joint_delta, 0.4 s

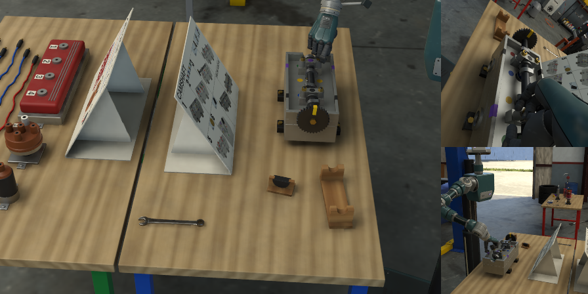R joints 50 70 -74 92 116 -61 -87, 433 -283 145, 1 0 -100, -4 100 0, 12, tips 17 28 107, 17 66 108, 6 43 74, -10 40 66, -21 39 60. Torso joints 862. Base. Camera -18 1504 1308, 32 -70 -64, -91 -41 0

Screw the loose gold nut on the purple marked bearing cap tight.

R513467503473489488514500t500500500i500499499m500500500r500500499l499500499 B500500500
